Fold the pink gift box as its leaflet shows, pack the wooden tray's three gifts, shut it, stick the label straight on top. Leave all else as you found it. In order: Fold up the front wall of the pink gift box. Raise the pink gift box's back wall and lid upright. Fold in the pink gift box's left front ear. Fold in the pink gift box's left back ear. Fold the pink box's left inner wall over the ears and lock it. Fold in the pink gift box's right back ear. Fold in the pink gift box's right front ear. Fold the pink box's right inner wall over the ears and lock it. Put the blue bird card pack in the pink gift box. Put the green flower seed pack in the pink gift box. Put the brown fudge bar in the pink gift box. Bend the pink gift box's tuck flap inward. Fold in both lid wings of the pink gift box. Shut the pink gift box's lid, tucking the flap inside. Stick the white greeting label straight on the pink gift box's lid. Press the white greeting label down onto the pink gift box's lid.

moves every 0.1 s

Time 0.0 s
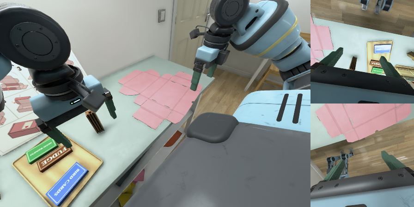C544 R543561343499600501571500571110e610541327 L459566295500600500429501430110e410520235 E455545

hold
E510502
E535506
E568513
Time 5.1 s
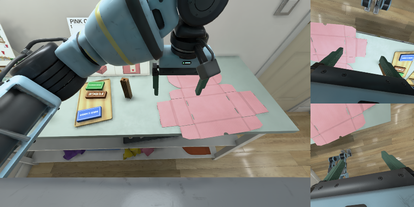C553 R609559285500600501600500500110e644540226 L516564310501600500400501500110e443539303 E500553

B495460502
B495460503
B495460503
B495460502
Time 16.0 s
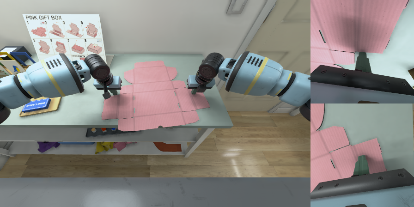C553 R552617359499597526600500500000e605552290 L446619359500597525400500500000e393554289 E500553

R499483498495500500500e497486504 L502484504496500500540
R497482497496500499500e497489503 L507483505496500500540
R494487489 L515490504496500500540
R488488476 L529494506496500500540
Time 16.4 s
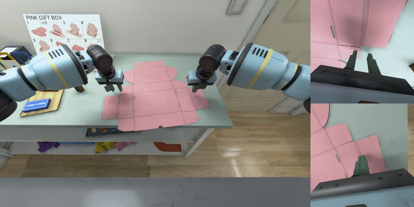C553 R550610356500598522600500500000e605548291 L451613361500598519400500500038e397551292 E500553

R483489463501500500500 L542498505496500500540
R479489456 L550500505497500500540
R477488453501500500500e506493497 L552501505497500500530
R476488452501500500500e503493499 L553501506496500500500
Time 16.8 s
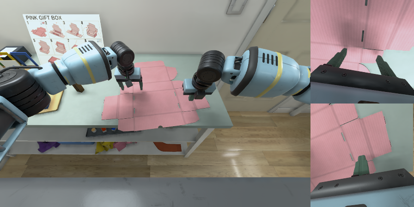C553 R541605336500597524600500500000e608546289 L472613363500599514400500500089e415552299 E500553

R477488452502500500500e501495500 L553500506496500500500
R477489452502501500500e496496503 L551499506496500500500
R477490452502502500500e491498506 L548500506497500500500
R478495454503507500500e484500510 L536503504498500500500
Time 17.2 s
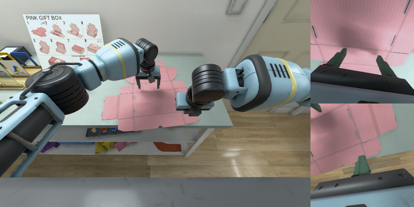C553 R530600316501596527600500498000e607545290 L493614365500600508400500500089e441552302 E500553

R480500457505512500500 L522506503499500500500
R483505463506515499500 L510510502
R487510470507516499500 L503514501500500500500
R491520476512514498500e465513513 L500515501
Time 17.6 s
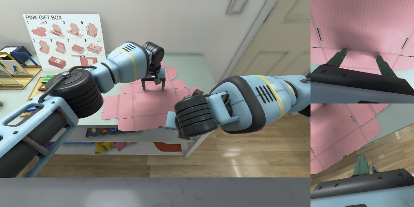C553 R524603301509593536597500476000e595548296 L497618366500600507400500500089e451553300 E500553

R494530482517510496500e458510513 L500513500
R497539489521506495500e452509512 L500508500
R499544497523502494500e451514509
R500538505516500495500e466518503
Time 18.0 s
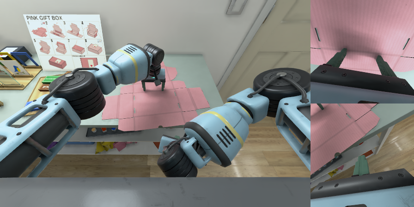C552 R523621297520576562595500470000e576553301 L497619366500600507400500500089e453554300 E500553

R500528510508500498500e485513500
R501516508503500499500e496507499
hold
hold
hold
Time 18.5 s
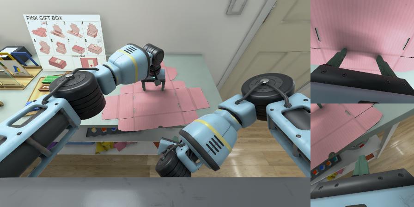C552 R523626300521573565595500469000e572557301 L497619366500600507400500500089e453554300 E500553

R505500511499497500500 L500509500
R509499523499494500500
R512499528500493501500 L500510500
R512498527500493501500e524480498
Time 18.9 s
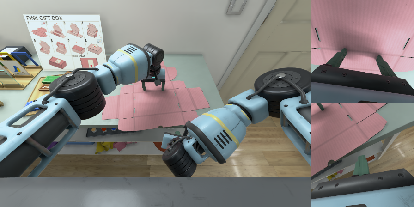C552 R526626307516573566597500476000e579552301 L497619366500600507400500500089e453554300 E500553

R510496519
R506491510499498500500
R506484509
R506477510
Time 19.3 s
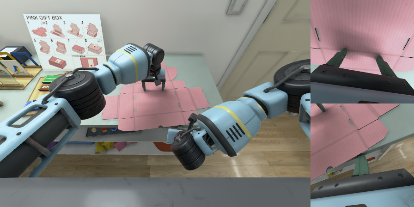C552 R529623310512576564598500482000e586546300 L497619366500600507400500500089e453554300 E500553

R504473511e505481499
R502471513e502479499
R499473512e504479499
R499471512
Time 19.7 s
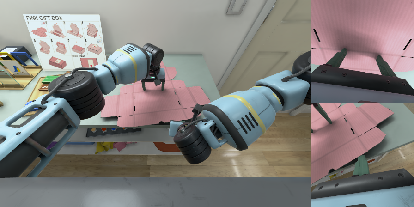C552 R530612313513574566598500481000e588538299 L497619367501600508400501499089e452554300 E500553

R499472512
R499475513
R499472516e505479496
R498469519501501499500e504476495 Le504502499
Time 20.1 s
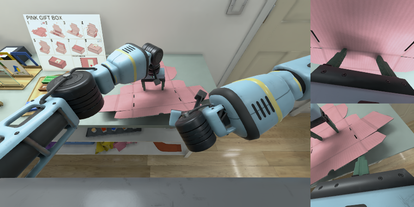C552 R529599317512574566598501481000e591529298 L497618367502600508400502499089e451554301 E500553

R498472519e504480496
R499477519500500500500e505484494
R498476523495500501500e508483493
R497470529492501502500
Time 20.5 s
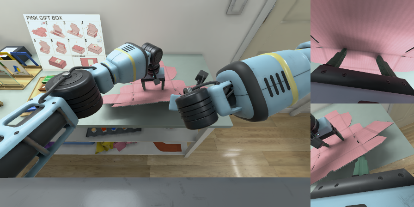C552 R528589325513576564598500481000e593522296 L497618367503600508400503499089e451554301 E500553

R497471528491501502500
R498480522491500501500
R499489513494500501500
R500497504
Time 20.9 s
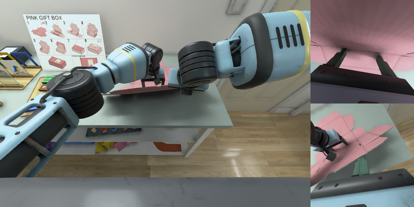C553 R527579333511583555598500481000e595517293 L497619367502600509400502497089e452553300 E500553

R501506495503501500500
R502514487507500499500
R503525479509500498500
R504533474510500498500e490515508
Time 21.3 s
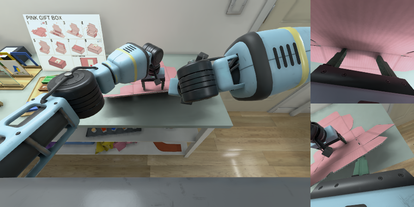C553 R528585328512578561598500480000e594520294 L497619368501600509400501497089e452553300 E500553

R504539472507500499500e487520510
R503541474504500500500e488526509 L501509496498502501500
R502543479e488532508 L499502502498499501500
R502546482e488533507 L498493508497496501500
